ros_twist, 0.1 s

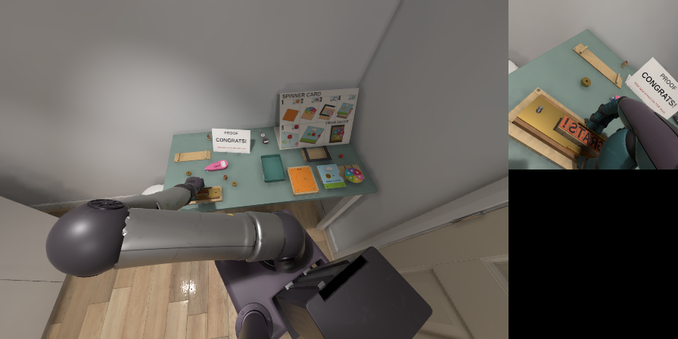R 467 149 38, 0 0 -100, 91 -42 0, 38, tips 15 18 125, 24 71 125, 6 72 125, -10 42 56, -22 42 51. Base. Head -32 56. Camera 1 118 794, 47 -30 -83, -53 -85 0

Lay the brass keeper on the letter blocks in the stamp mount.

twist: {linear: {x: 0.000, y: 0.000, z: 0.000}, angular: {x: 0.00, y: 0.00, z: 0.00}}
gripper: {position: 0.047}
thumb: {thumb_x: 0.000, thumb_y: -0.038, thumb_z: 0.002}
index: {index_x: 0.000, index_y: 0.040, index_z: 0.002}
middle: {middle_x: 0.000, middle_y: 0.038, middle_z: 0.001}
ring: {ring_x: 0.001, ring_y: -0.006, ring_z: 0.011}
little: {little_x: 0.000, little_y: 0.000, little_z: 0.000}
cmd_vel: {linear: {x: 0.000, y: 0.000}, angular: {z: 0.00}}
head: {pan: 0.00, tilt: 0.00}
